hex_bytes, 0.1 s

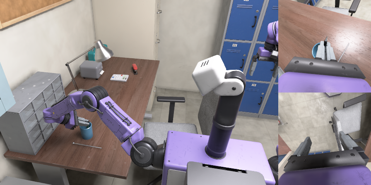R 593 488 914, 0 100 0, -98 0 20, 94. L -301 819 933, 66 63 42, 26 34 -91, 8. Camera 1670, 0 55 84, 100 0 0

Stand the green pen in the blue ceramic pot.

8008008008008008000007E980680A8048047F6B85
